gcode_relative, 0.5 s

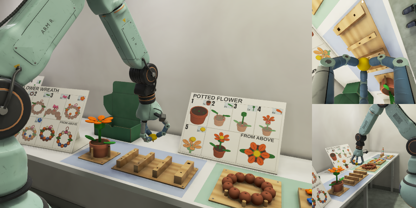R 487 -109 136, 23 -5 -97, -45 88 -15, 27, tips 0 -22 132, 19 10 132, -19 10 133. Base. Camera -310 -501 457, 88 42 -21, 44 -90 3

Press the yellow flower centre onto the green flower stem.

G91 G1 X11.0 Y128.7 Z44.0 A3.1 B1.0 C0.2 S12.4
M100 (thumb) 0.0 1.0 0.0
M100 (index) -1.0 -1.0 0.0
M100 (middle) 1.0 0.0 0.0
